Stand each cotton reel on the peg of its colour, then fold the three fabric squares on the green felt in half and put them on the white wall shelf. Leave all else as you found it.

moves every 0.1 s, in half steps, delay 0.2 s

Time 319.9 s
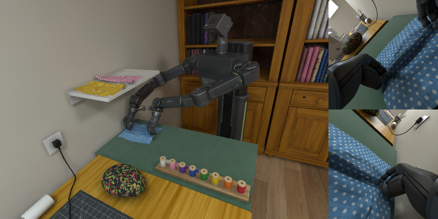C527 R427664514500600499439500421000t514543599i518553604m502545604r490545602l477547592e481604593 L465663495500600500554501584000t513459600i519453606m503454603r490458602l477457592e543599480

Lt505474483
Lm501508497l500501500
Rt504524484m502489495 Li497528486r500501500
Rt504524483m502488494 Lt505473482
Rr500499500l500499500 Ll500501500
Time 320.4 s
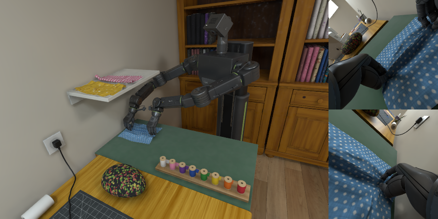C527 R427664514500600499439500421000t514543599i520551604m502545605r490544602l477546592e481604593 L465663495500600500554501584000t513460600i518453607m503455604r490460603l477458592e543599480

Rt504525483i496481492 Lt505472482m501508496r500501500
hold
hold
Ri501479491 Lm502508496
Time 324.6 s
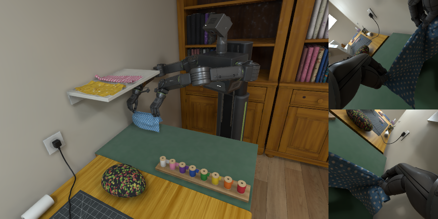C527 R436635525499600498438497422000t519547599i519553605m505536602r490542602l477544592e483591612 L473635505498600498565503576000t513460601i519453607m504455604r490461603l476460592e541567472

hold
hold
hold
hold
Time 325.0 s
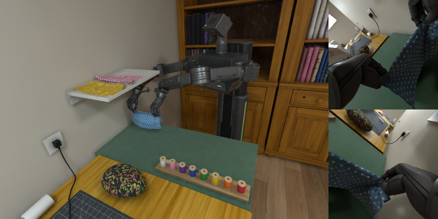C527 R436635525499600498438498422000t519547599i519553605m505536602r490542602l477544592e483591613 L473635505499600498565503576000t513460601i519453607m504455604r490461603l476460592e541567472

hold
hold
hold
L503498500
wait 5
B493497500
B480491500
B465485500
B454480500
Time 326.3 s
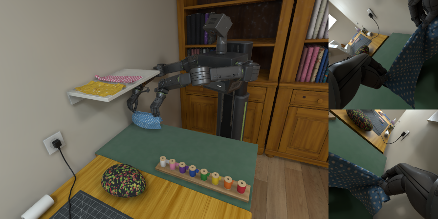C527 R436635526499600498438498422000t519547599i519553605m505536602r490542602l477544592e483591613 L474635505499600498565502576000t513460601i519453607m504455604r490461603l476460592e541567473

B448477500
B448477500
B454480499
B465485499
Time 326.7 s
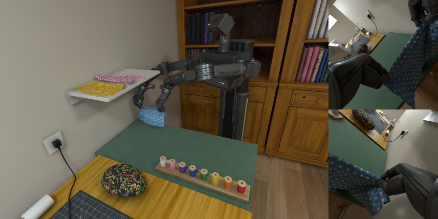C527 R446634543499600498438497422000t519547599i519553605m505536602r490542602l477544592e493591630 L484635522498600498565503576000t513460601i519453607m504455604r490461603l476460592e551567489

B480491500
hold
hold
hold
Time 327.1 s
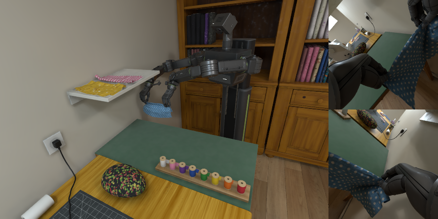C527 R454634557499600497438497422000t519547599i519553605m505536602r490542602l477544592e501591643 L492635537498600497565503576000t513460601i519453607m504455604r490461603l476460592e559567503

hold
hold
hold
hold
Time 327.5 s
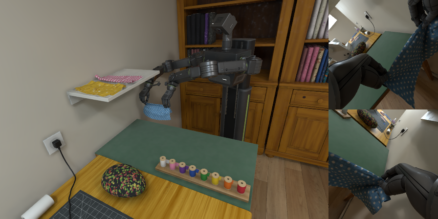C527 R454635556499600498438498422000t519547599i519553605m505536602r490542602l477544592e501591643 L491635535499600498565502576000t513460601i519453607m504455604r490461603l476460592e559567503

hold
hold
hold
hold
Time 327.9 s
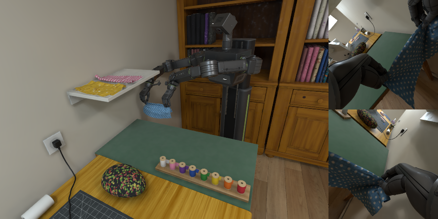C527 R454635556499600498438498422000t519547599i519553605m505536602r490542602l477544592e501591644 L491635536499600498565503576000t513460601i519453607m504455604r490461603l476460592e559567503

hold
hold
R503496500 L501496499
R503490500e500492497 L503490500e499494501
